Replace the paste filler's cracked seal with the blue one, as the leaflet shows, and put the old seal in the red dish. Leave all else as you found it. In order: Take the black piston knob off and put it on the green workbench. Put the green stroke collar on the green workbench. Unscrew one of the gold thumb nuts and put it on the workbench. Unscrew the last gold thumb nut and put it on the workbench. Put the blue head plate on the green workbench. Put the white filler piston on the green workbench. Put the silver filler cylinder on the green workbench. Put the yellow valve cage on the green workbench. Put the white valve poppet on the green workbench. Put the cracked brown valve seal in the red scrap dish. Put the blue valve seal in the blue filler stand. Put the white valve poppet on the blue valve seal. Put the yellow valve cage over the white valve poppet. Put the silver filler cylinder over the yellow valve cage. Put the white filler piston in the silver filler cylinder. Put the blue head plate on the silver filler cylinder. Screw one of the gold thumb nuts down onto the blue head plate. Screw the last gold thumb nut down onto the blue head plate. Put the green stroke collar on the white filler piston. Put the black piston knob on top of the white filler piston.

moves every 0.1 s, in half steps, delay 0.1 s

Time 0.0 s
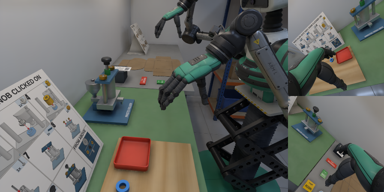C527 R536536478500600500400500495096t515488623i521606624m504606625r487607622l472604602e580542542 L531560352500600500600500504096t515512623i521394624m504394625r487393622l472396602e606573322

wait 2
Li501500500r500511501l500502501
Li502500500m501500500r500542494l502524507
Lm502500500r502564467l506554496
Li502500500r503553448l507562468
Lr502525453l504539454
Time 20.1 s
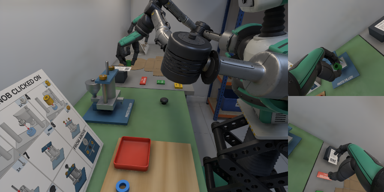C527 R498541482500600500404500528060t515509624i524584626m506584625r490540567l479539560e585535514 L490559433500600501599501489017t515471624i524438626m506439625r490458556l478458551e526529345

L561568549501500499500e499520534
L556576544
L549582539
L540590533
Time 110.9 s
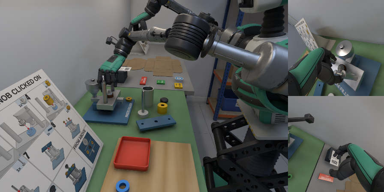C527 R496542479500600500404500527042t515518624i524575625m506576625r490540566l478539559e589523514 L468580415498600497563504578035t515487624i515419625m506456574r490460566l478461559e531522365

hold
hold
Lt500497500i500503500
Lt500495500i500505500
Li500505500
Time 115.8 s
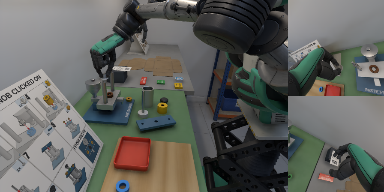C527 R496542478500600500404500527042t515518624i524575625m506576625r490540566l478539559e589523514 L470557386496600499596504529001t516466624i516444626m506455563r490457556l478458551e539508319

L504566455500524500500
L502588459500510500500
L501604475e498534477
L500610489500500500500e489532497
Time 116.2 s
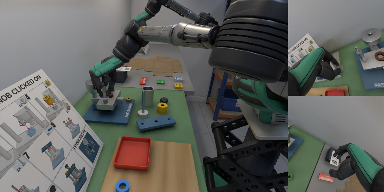C527 R496542478500600500404500527042t515518624i524575625m506576625r490540566l478539559e589523514 L471572379496600499598504518001t516466624i517444626m506455563r490457556l478458551e540515310

L500608497e483536505
L501602499e483536505
L503582500e484526510
L501560501
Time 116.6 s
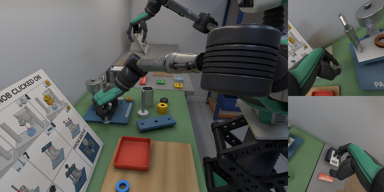C527 R496542479500600500404500527042t515518624i524575625m506576625r490540566l478539559e589523514 L471595378497600499598503518001t516466624i517444626m506455563r490457556l478458551e537522310

L500542500
L500526500
L501514499
hold
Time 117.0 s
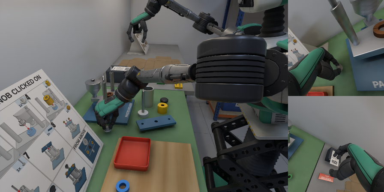C527 R496542479500600500404500527042t515518624i524575625m506576625r490540566l478539559e589523514 L471603378496600499598504519001t516466624i517444626m506455563r490457556l478458551e535525311

hold
L500498500
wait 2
L500502500
hold
L500502500
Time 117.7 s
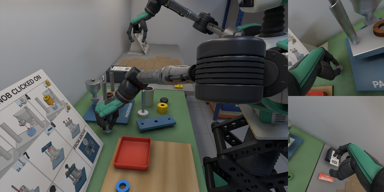C527 R496542479500600500404500527042t515518624i524575625m506576625r490540566l478539559e589523514 L471604378496600499598504519001t516466624i517444626m506455563r490457556l478458551e535526311

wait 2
Lt502492498i501510497
L500500500t500497499i500503499
Lt500501500i500499500
Lt500501500i500499500
Lt500502500i500498500
L500496500t500502500i500498500
L500480500t500506500i499493499m500500502r500501501l500501501
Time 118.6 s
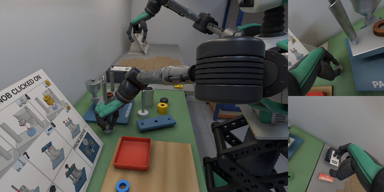C527 R496542479500600500404500527042t515518624i524575625m506576625r490540566l478539559e589523514 L471604378496600499598504519004t515468624i516442626m506455563r490457556l478458551e535526311

L501462501t500511500i499487499m500500504r500500503l500501504
Re500502500 L500434506t500516500i499483499m500501504r500501504l500501503e510472496
L500412511t500511500m500501507r500503505l501501506e510466502
L500402523500496500500t500505500m500500506r500502506e505462514
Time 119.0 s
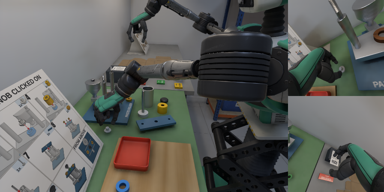C527 R496542478500600500404500527042t515518624i524575625m506576625r490540566l478539559e589523514 L471596378496600500598504519020t515478624i516430625m506455566r490457559l478460554e536523311

L498402535500488500500m500500506l501501504e498460532
L496410542500476497500r500499503l500500502e489460555
L496420548500466497500r500500502e486464569
L495428558501462499500l500500501e484466587
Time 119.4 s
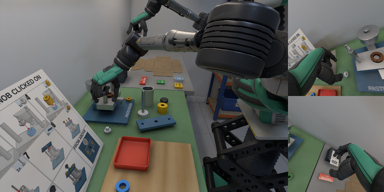C527 R496542478500600500404500527042t515518624i524575625m506576625r490540566l478539559e589523514 L470576385497600499596503528028t515483624i515424625m506456573r490459564l479461559e536515317

L495434564501462499500m500500501
L494438566500462497500
L495446564500462497500
L496460559501462499500
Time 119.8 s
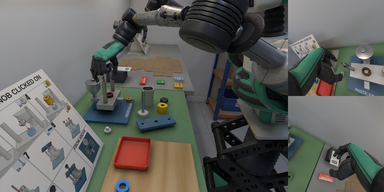C527 R496542479500600500404500527042t515518624i524575625m506576625r490540566l478539559e589523514 L469561398498600499584502554028t515483624i515424625m506456574r490460566l479461560e533509337

L496478554501462499500
L496494545501468499500
L496512537501476499500
L497544531500488500500
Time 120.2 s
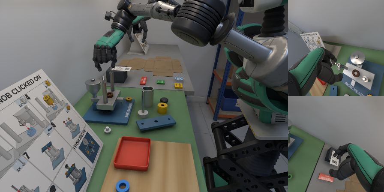C527 R496542479500600500404500527042t515518624i524575625m506576625r490540566l478539559e589523514 L469555410500600500567500574028t515483624i515424625m506456574r490460566l479461560e533511357

L498576527e494530531
L497596517
L498600507
L500586500
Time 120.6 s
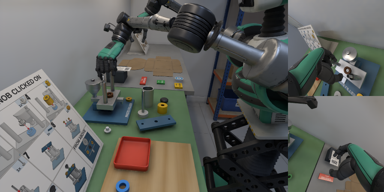C527 R496542479500600500404500527042t515518624i524575625m506576625r490540566l478539559e589523514 L468569415500600500563500578028t515483624i515424625m506456574r490460566l479461560e532517364

L501562499
L501544499
L501534499
L500518500
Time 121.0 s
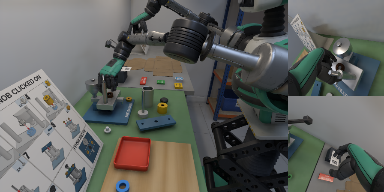C527 R496542478500600500404500527042t515518624i524575625m506576625r490540566l478539559e589523514 L468585415500600500563500578028t515483624i515424625m506456574r490460566l479461560e530524364

hold
hold
hold
Lt500495500i500505500
L500496500i500510500
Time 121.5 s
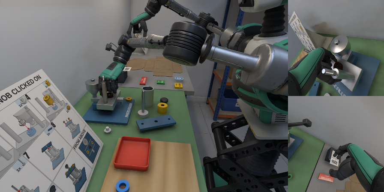C527 R496542479500600500404500527042t515518624i524575625m506576625r490540566l478539559e589523514 L468587415500600500563500578028t515483624i515424625m506456574r490460566l479461560e530525364

Li500506500
L501500499t500496500i500504500
L501500499i500499500
Lt500497500
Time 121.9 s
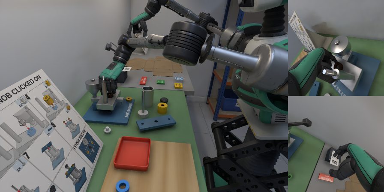C527 R496542478500600500404500527042t515518624i524575625m506576625r490540566l478539559e589523514 L468587415500600500563500578019t515477624i515430625m506456574r490460566l479461560e530525364

Lt500496500
L500500500t500495499i500507499m500500499l500500499
Lt500489497i501513497m500500497r500500497l500500497
L500498500t501485496i502518495l501500497
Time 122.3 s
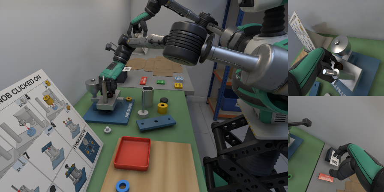C527 R496542479500600500404500527042t515518624i524575625m506576625r490540566l478539559e589523514 L468587415500600500563500578017t515475624i515430625m506456573r490460565l478461559e530525364

L500492500m500500497r500500497
L500486500t501484496i502516496m500500497r500500497l501499498e504488499
L501482499m500500497l501500498e503486500
L503482500t502484496m500500497r500500497l500500498e503490500
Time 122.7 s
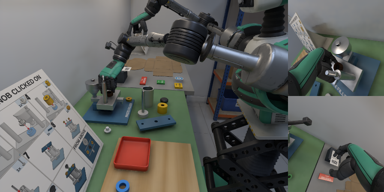C527 R496542479500600500404500527042t515518624i524575625m506576625r490540566l478539559e589523514 L468585415500600500563500578016t515475624i515431625m506456569r490460561l479460556e530524364

L500486500m500500497r500500497l500500498
hold
Lm500500497r500499497l500499498
hold
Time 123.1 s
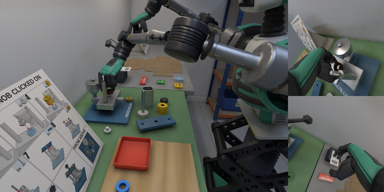C527 R496542478500600500404500527042t515518624i524575625m506576625r490540566l478539559e589523514 L468583415500600500563500578016t515475624i515431625m506456567r490460559l479460554e530523364

L500496500m500500497l500499498
L501482499
L501462499m500499498r499499499l500499499
L501432499
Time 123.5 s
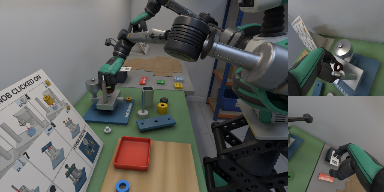C527 R496542479500600500404500527042t515518624i524575625m506576625r490540566l478539559e589523514 L468581415500600500563500578016t515475624i515431625m506456564r490459557l478459552e530522364

L503410492
L509400478r500498499e515448480
L516404462
L528428437
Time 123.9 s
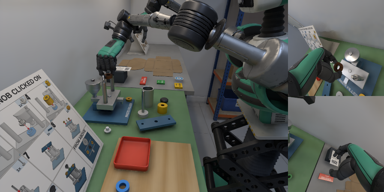C527 R496542479500600500404500527042t515518624i524575625m506576625r490540566l478539559e589523514 L469562412500600500563500578016t515475624i515432625m506455563r490457556l478458551e532515362

L536460416
L539496405
L540520400e512488388
L542536402
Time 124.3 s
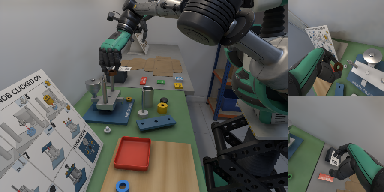C527 R496542478500600500404500527042t515518624i524575625m506576625r490540566l478539559e589523514 L477557391499600500563500578016t515475624i515432625m506455563r490457556l478458551e535506336

L543542403
L540546403499500499500
L539546402e533520402
L540548403e537524409
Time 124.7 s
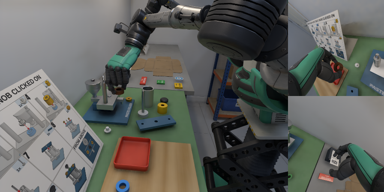C527 R496542479500600500404500527042t515518624i524575625m506576625r490540566l478539559e589523514 L485565373499600500563500577016t515475624i515432625m506455563r490457556l478458551e538509319

L540554409499500499500e538534413
L533564421e534538429
L527578435e527542444
L519586454e515540464
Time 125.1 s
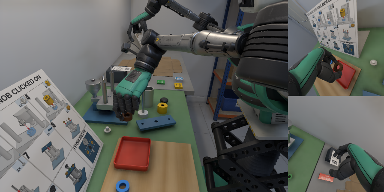C527 R497542478500600500404500527042t515518624i524575625m506576625r490540566l478539559e589523514 L493580353500600500563500577016t515475624i515432625m506455563r490457556l478458551e548518298

L512588472e503534480
L507572487e496524493
L503548494e493516501
L501522499e496508501
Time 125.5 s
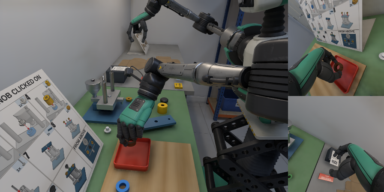C527 R496542478500600500404500527042t515518624i524575625m506576625r490540566l478539559e589523514 L495594350500600500563500577016t515475624i515432625m506455563r490457556l478458551e548523295

Le499500501
hold
hold
L507506499500502500500
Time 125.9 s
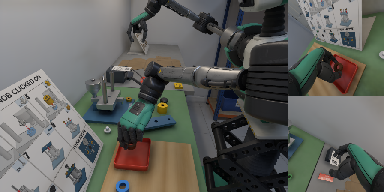C527 R496542478500600500404500527042t515518624i524575625m506576625r490540566l478539559e589523514 L495596349500600500563500577016t515475624i515432625m506455563r490457556l478458551e547523296

L513512496t500484496e504516490
L510520496e502524490
L504526499e496518499
L500524500e494514500
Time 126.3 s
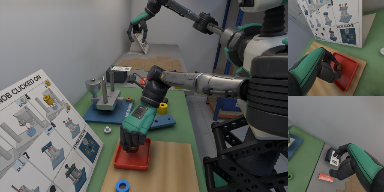C527 R496542478500600500404500527042t515518624i524575625m506576625r490540566l478539559e589523514 L497600349500600500564500577016t514475624i515431625m506455563r490457556l478458551e547527294

L500516500e496508501
hold
L501502499
hold
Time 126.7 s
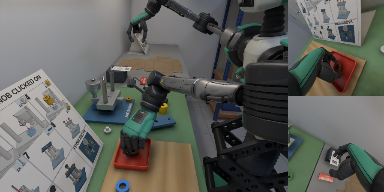C527 R496542478500600500404500527042t515518624i524575625m506576625r490540566l478539559e589523514 L497602349500600500564500577016t514475624i515431625m506455563r490457556l478458551e547528294

L500500500
hold
Lt502483496
Lt501492498i501508498
L500498500t500501500i500501500
L500496500i500499500
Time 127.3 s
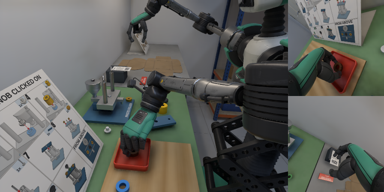C527 R496542478500600500404500527042t515518624i524575625m506576625r490540566l478539559e589523514 L497602349500600500564500577016t514475624i515431625m506455563r490457556l478458551e547528294

Lt500501500i500498500
Lt500501500i500498500
Lt500503500i500498500
L500492500t500506500i500495500m500501504r500502504l501502502
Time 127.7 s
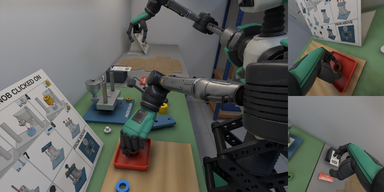C527 R496542478500600500404500527042t515518624i524575625m506576625r490540566l478539559e589523514 L497602349500600500564500577020t514477624i515429625m506455563r490457556l478458551e547528294

L500480500t501505500i500496500m500501506l501502503
L501466499i500497500r500502507l500502506
L500456494m500500506r500500504l500501505
L495460477500502500500i500499500m500500506r500500504
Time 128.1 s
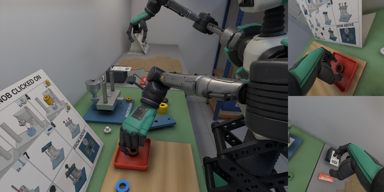C527 R496542479500600500404500527042t515518624i524575625m506576625r490540566l478539559e589523514 L497598349500600500564500577027t515482624i515425625m506456568r490459560l479460554e548527294

L488474456500504500500r500500502
L481488435500506500500r500500502l500500502
L476496417500506500500r500500502
L475498413499506501500
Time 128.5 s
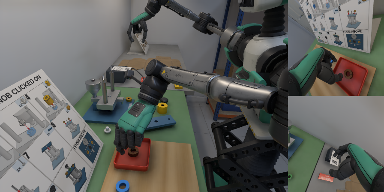C527 R496542479500600500404500527042t515518624i524575625m506576625r490540566l478539559e589523514 L494592340500600500566500575027t515482624i515424625m506456574r490459564l478461558e555529287

L479500423499506501500r500501501l501500501
L484508443499506501500r500501501
L489518463
L493528479
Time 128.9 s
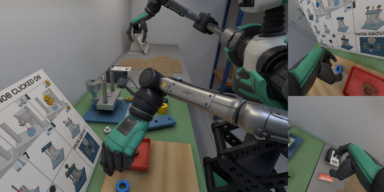C527 R496542478500600500404500527042t515518624i524575625m506576625r490540566l478539559e589523514 L489593325500600500570500572027t515482624i515424625m506456574r490460566l479461560e565536280

L497530491500500500500
L499522499
L500510500
hold
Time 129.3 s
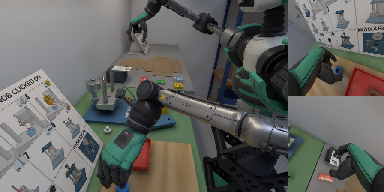C527 R496542478500600500404500527042t515518624i524575625m506576625r490540566l478539559e589523514 L488598322500600500570500571027t515482624i515424625m506456574r490460566l479461560e566537279

hold
hold
L509500497
L516504493
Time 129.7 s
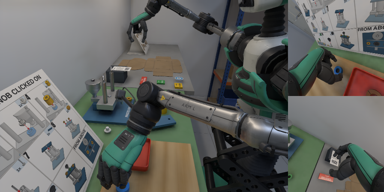C527 R496542478500600500404500527042t515518624i524575625m506576625r490540566l478539559e589523514 L489599322500600500570500572027t515482624i515424625m506456574r490460566l479461560e566537279

L517510492
L514516492
L507520496
L501520499
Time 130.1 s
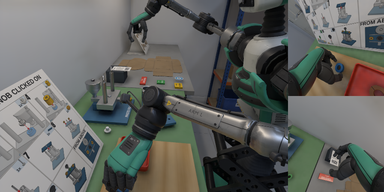C527 R496542478500600500404500527042t515518624i524575625m506576625r490540566l478539559e589523514 L492602320500600500570500572027t515482624i515424625m506456574r490460566l479461560e569540277

L500512500
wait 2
Lt500497500i500502500
L500498500t500495500i500508500
Li500505500
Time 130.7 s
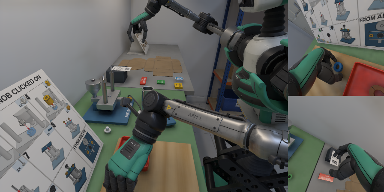C527 R496542478500600500404500527042t515518624i524575625m506576625r490540566l478539559e589523514 L492603320500600500570500572027t515482624i515424625m506456574r490460566l479461560e569540278

L500500500t500496500i500504500
Lt500497500i500504500
Lt500497500
Lt500497500i500501500
Li500503499
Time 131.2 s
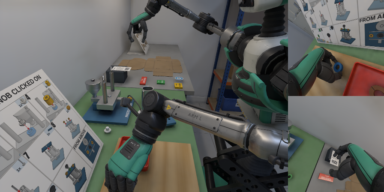C527 R496542478500600500404500527042t515518624i524575625m506576625r490540566l478539559e589523514 L492603320500600500570500572018t515477624i515430626m506456574r490460566l479461560e569540278

L500492500t500491498i501510498m500500498r500500498l500500498
L500482500t501485496i502516496m500500497r500500497
L500476500t501484496i502517496m500500497l501500497
L500476500t502483496i503517496m500500497r500500497l501500497
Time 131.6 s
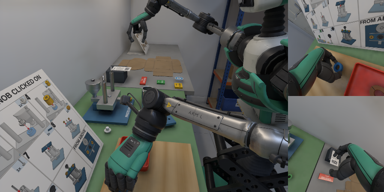C527 R496542478500600500404500527042t515518624i524575625m506576625r490540566l478539559e589523514 L492601320500600500570500572016t515475624i515432625m507456572r490460564l479461558e569540277

L503484500m500500497r500500497
Lm500500497l500500497
Lm500500497r500500497
hold
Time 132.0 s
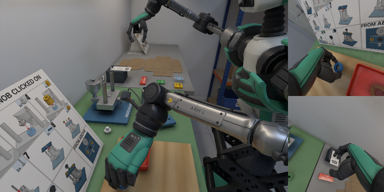C527 R496542478500600500404500527042t515518624i524575625m506576625r490540566l478539559e589523514 L492599320500600500570500572016t515475624i516432626m507456568r490460560l479461554e570540277

Li501517495m500500497r500499497l500499498
hold
L499490501m500500497l500499498
L499476501m500499498r499499498
L497454511
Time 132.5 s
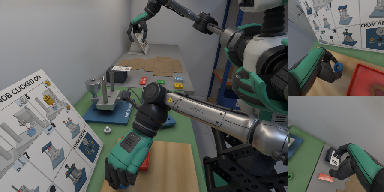C527 R496542478500600500404500527042t515518624i524575625m506576625r490540566l478539559e589523514 L492598320500600500570500572016t515475624i515432625m507456565r490459558l479460552e570539277

L492434530
L486428555m500500499r500498499l500499499
L482438576500498500500
L477446589
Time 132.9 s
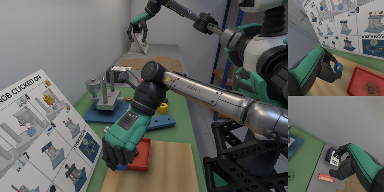C527 R497542478500600500404500527042t515518624i524575625m506576625r490540566l478539559e589523514 L490586326500600500570500571017t515475624i515432625m507455563r490458556l478459551e565535280

L475452596501496499500
L474454597
L475456596500498500500e439450575
L477456594500498500500e445454581
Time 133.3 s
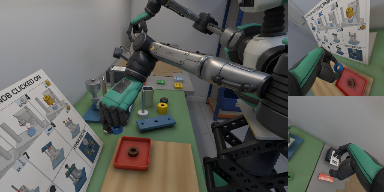C527 R496542478500600500404500527042t515518624i524575625m506576625r490540566l478539559e589523514 L485575346500600500568500573017t515475624i515432625m507455562r490457556l478459551e549525293

L475454596500498500500
L477454597500498500500
L478454596500498500500
L477456594501498501500
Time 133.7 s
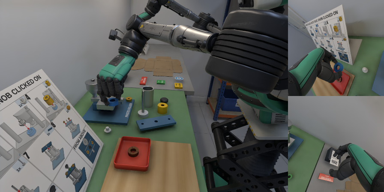C527 R496542478500600500404500527042t515518624i524575625m506576625r490540566l478539559e589523514 L479564369500600499567501575017t515475624i515432625m507455562r490457556l478459551e536516316

L477456594501498501500e478470596
L475458596500498500500e491460603
L475458596501498501500e495468607
L475470596501496501500e495490610
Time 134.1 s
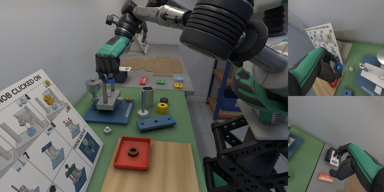C527 R496542478500600500404500527042t515518624i524575625m506576625r490540566l478539559e589523514 L475556387500600499565500576017t515475624i515432625m507455562r490457556l478459551e533510332

L477490594e494510612
L479516584500498500500e498522599
L482544568
L486570546
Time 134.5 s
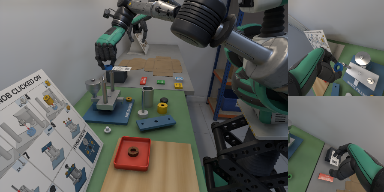C527 R496542479500600500404500527042t515518624i524575625m506576625r490540566l478539559e589523514 L470554407501600499563500577017t515475624i515432625m507455562r490457556l478459551e533511356

L491592528
L496596513
L499590504
L500570500
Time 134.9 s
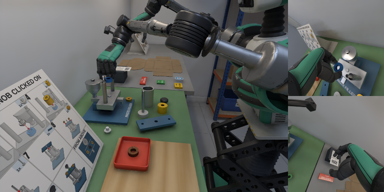C527 R496542479500600500404500527042t515518624i524575625m506576625r490540566l478539559e589523514 L468571415501600499563500577017t515475624i515432625m507455562r490457556l478459551e531521363

L500550500
L500528500
hold
L501500499
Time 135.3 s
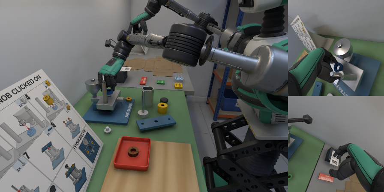C527 R496542479500600500404500527042t515518624i524575625m506576625r490540566l478539559e589523514 L468583415500600500563500577017t515475624i515432625m507455562r490457556l478459551e529526363

L503498500500498500500t500483495
hold
L500500500
hold
